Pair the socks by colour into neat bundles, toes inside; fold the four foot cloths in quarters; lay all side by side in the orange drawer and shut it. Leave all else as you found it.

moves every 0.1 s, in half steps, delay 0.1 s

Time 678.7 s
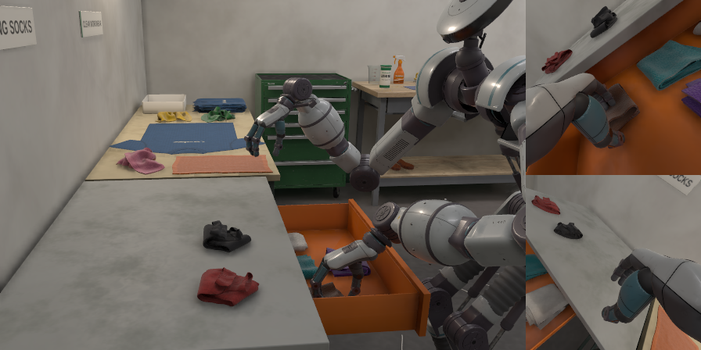C518 R505609669488599493416486447065t521515653i530601654m506601655e603643712 L550676544491600498599509512066t521485653i529399654m505399655e629590447

L472504494i501499500
L472502496
L470502496
L472504496m500498500
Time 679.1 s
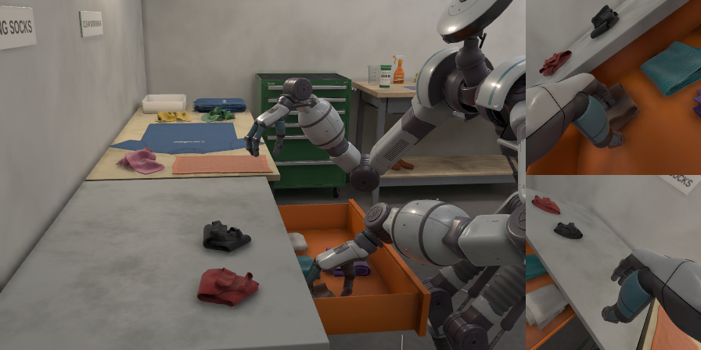C518 R505609669488599493416486447065t521515653i530601654m506601655e603643712 L545676543491600498599509512066t521485653i530398654m506399655e627590448

L484504498i500499501
hold
hold
hold
L502494498
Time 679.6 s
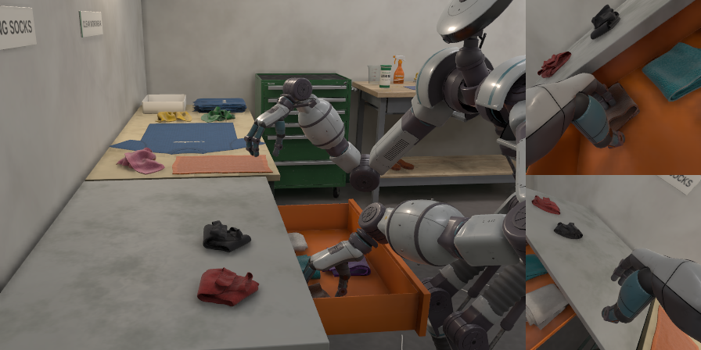C518 R505609669488599493416486447065t521515653i530601654m506601655e603643712 L543676543491600499599509512067t521485653i530398655m506398654e626590449

L506484499
L512476502i500500499e501484492
L516470502i500501499m500501500
L520462503
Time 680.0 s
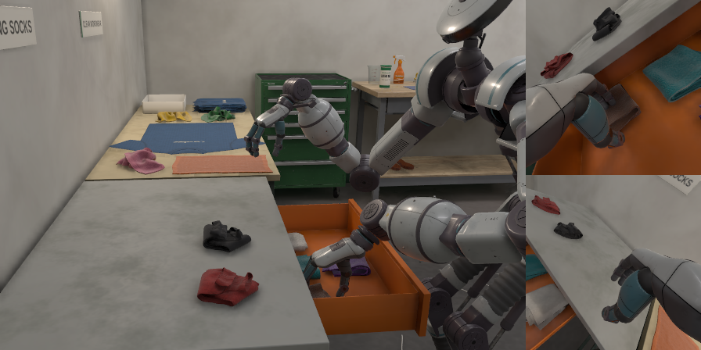C518 R505609669488599493416486447065t521515653i530601654m506601655e603643712 L545672543492600499599509512068t521485653i530398655m506397655e627587447

L524460503
L530456504500500498500
L532452504
L522444503e508472489
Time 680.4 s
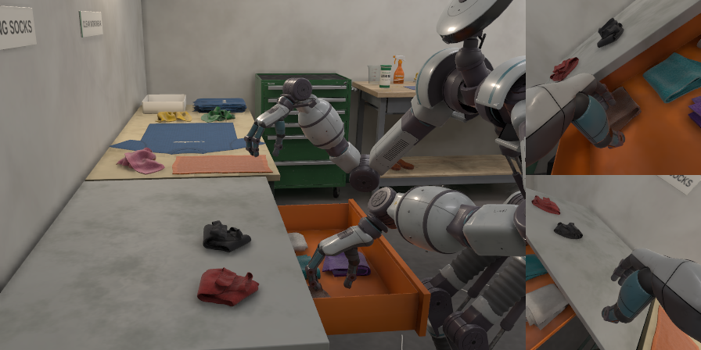C518 R505609669488599493416486447065t521515653i530601654m506601655e603643712 L550663544492600499599508512067t521485653i530398654m506398655e630584445

L508436501500504500500e504464488
L496426501500512500500e508458485
L490418499500518498500e512452483
L486418498500522498500e516450482
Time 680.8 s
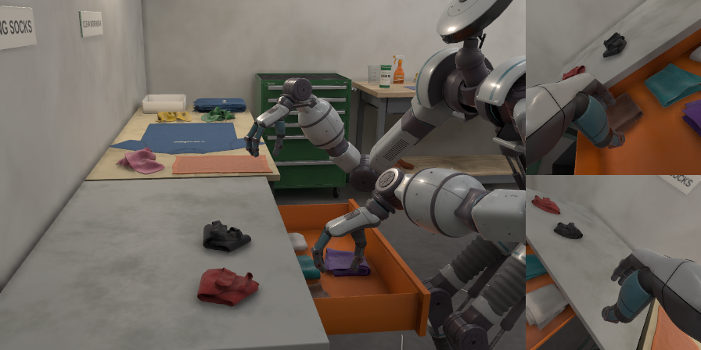C518 R505609669488599493416486447065t521515653i530601654m506601655e603643712 L552648544492600499599508506067t521485653i530398654m506398655e632575442

L480424497500526500500e518452484
L474438497500526500500
L468450498502526500500
L456456498502528502500
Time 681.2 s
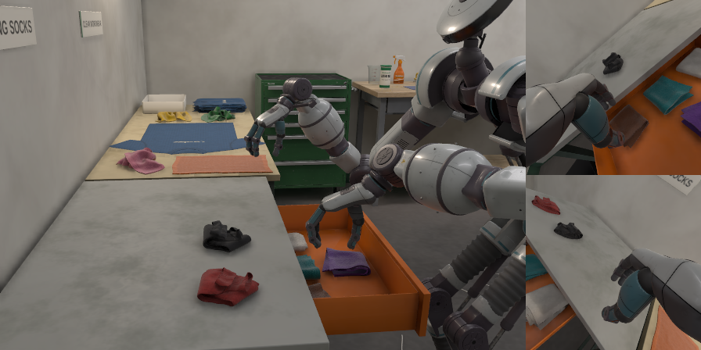C518 R505609669488599493416486447065t521515653i530601654m506601655e603643712 L547633544492600500599508488067t521485653i530398654m506398655e635567439

L445458501502530502500
L433462501504530503500
L425466502503530504500e473480507
L421470504503532506500e466482510
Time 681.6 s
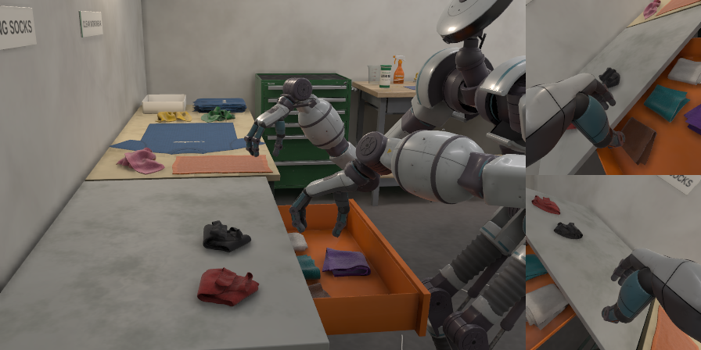C518 R505609669488599493416486447065t521515653i530601654m506601655e603643712 L535624544491600503594510466067t521485653i530398654m506398655e631562440

L419472505503532506500m500501500e460484513
L419478505503534506500
L419484503503534504500
L425488504505532505500
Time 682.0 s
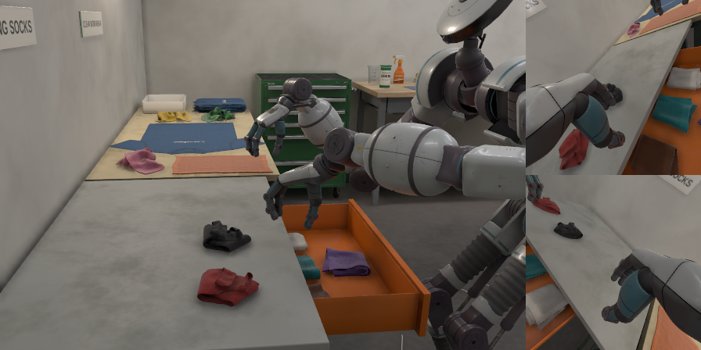C518 R505609669488599493416486447065t521515653i530601654m506601655e603643712 L517619545488599508582514444067t521485653i530398654m506399655e621560443

L431492505505530505500
L435498506503532504500
L439500506503532504500
L441502506504530503500e447516531
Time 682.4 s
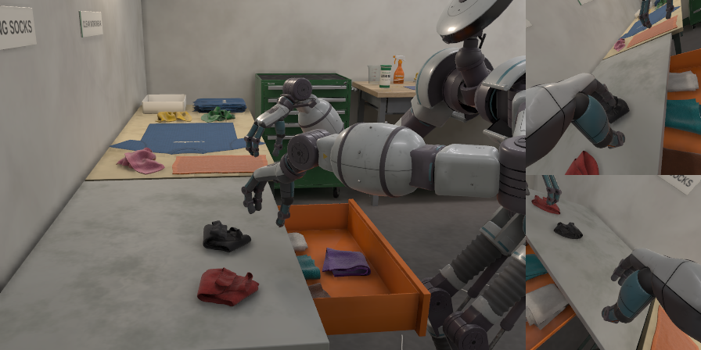C518 R505609669488599493416486447065t521515653i530601654m506601655e603643712 L502617547488598514566518427067t521485653i530398654m506399655e611562449

L441502506504530503500e445516535
L440500508504532503500
L442502509502532502500
L442504509502532502500
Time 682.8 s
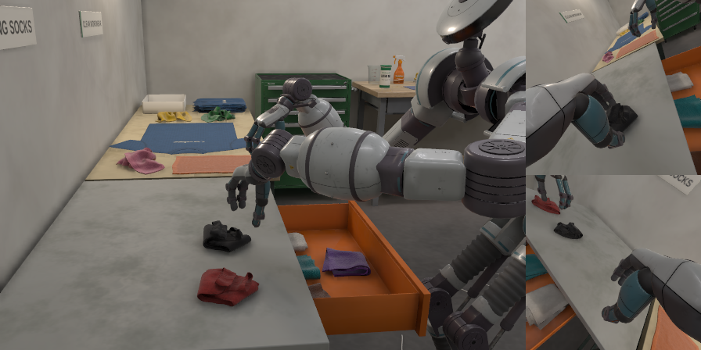C518 R505609669488599493416486447065t521515653i530601654m506601655e603643712 L489617548490598519547521414067t521485653i530398654m506399655e598567458

L444504509502530502500
L444506509504530503500
L450506510502528500500e439512563
L469504506500518500500e460500541
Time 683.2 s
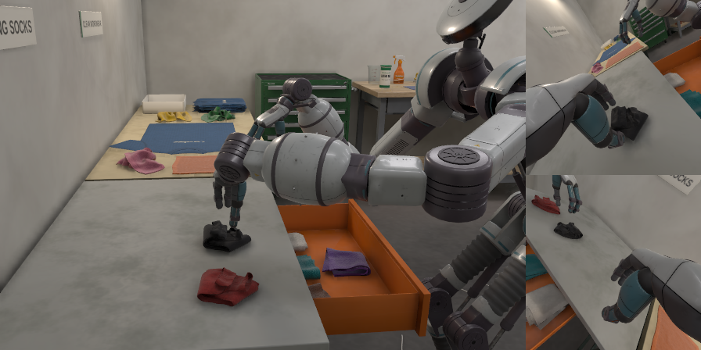C518 R505609669488599493416486447065t521515653i530601654m506601655e603643712 L478619550494597523525524406067t521485653i530398654m506399655e585572471

hold
hold
hold
hold
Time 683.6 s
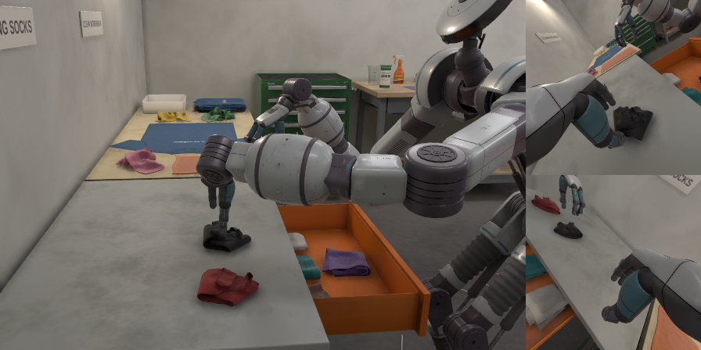C518 R505609669488599493416486447065t521515653i530601654m506601655e603643712 L475619551495597523520524405067t521485653i530398654m506399655e583571473

hold
L495512505498516500500
L492522511498530500500
L490526515498536500500
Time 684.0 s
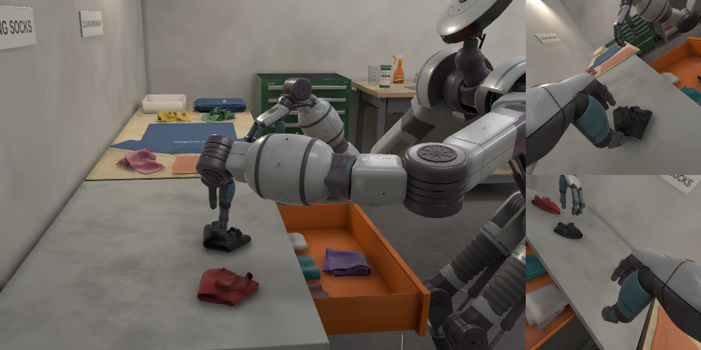C518 R505609669488599493416486447065t521515653i530601654m506601655e603643712 L475620551497597523513523404067t521485653i530398654m506399655e579573477

L490526513496534499500
L494524513496532499500
L496522512496528499500e463494554
L495522509496522499500
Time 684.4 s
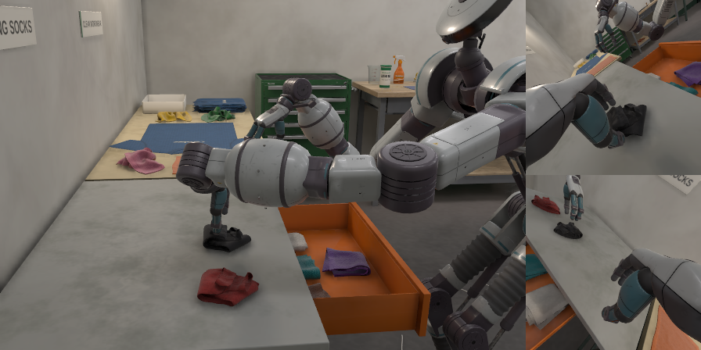C518 R505609669488599493416486447065t521515653i530601654m506601655e603643712 L473626554502598522489522403067t521485653i530398654m506399655e570574489

L495520505496516499500
L497524504496510499500
L498520502498506500500
L500520500
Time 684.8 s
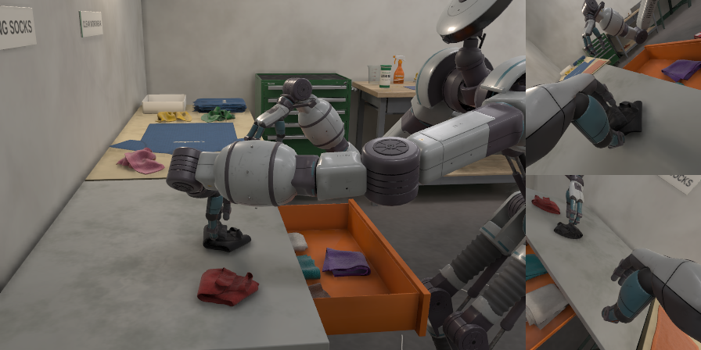C518 R505609669488599493416486447065t521515653i530601654m506601655e603643712 L472630555504598519479520404067t521485653i530398654m506399655e567575496

L500518500
L500518500
L500516502
L500516500
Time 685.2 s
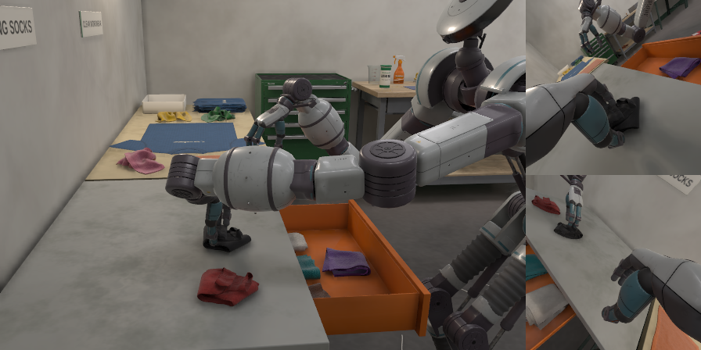C518 R505609669488599493416486447065t521515653i530601654m506601655e603643712 L473634555505598519478520404067t521485653i530398654m506399655e567577497

L500516500
L500516500
L500516500
L500514498
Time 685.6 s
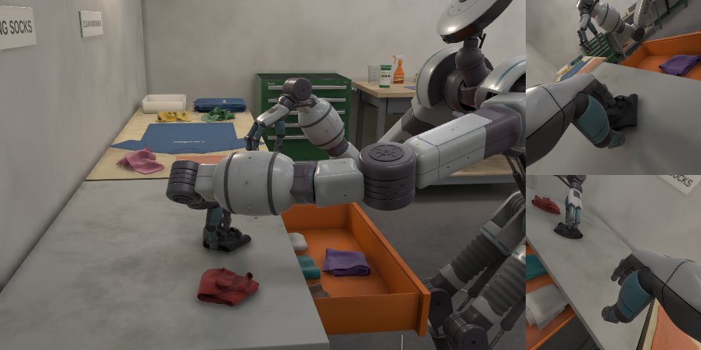C518 R505609669488599493416486447065t521515653i530601654m506601655e603643712 L472638555505598519478520404067t521485653i530398654m506399655e567578498

L500512500
L500508500m500499500
hold
hold
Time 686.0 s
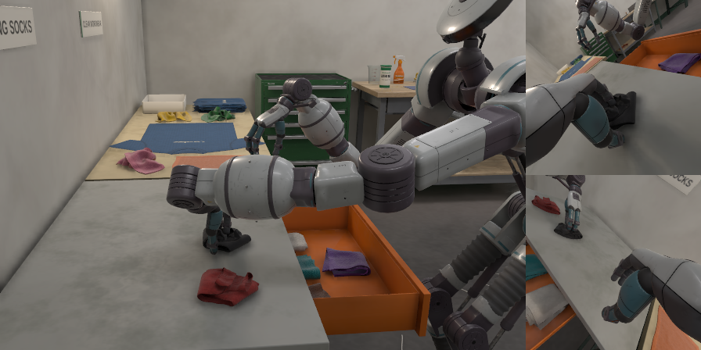C518 R505609669488599493416486447065t521515653i530601654m506601655e603643712 L473640555505598519478520404067t521485653i530398654m506398655e567579498

hold
hold
L500502500494500501500
L500504502490500503500
Le499488496
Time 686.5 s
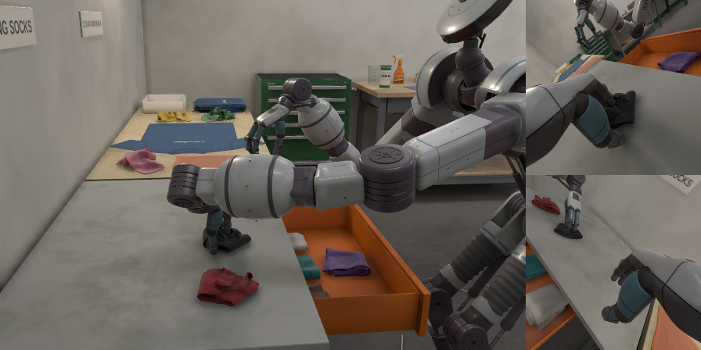C518 R505609669488599493416486447065t521515653i530601654m506601655e603643712 L472640555504599516478516404067t521485653i530398654m506398654e567578498

Lm500501500
hold
hold
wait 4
L506504501498492500500
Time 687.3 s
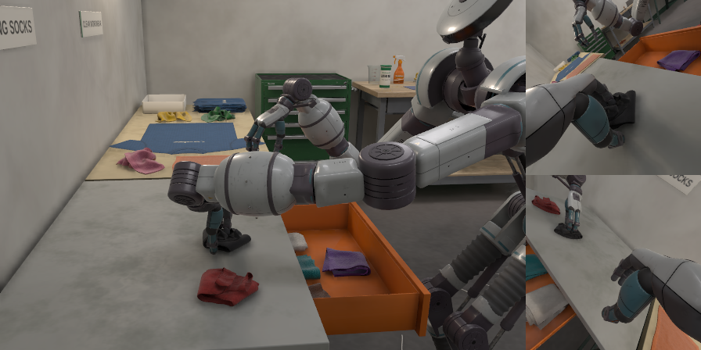C518 R505609669488599493416486447065t521515653i530601654m506601655e603643712 L472640555503599515478516404067t521485653i530398654m506398654e567577497

L510504501498482500500
L512502502500478500500
L514502502500478500500
L514504502500478500500
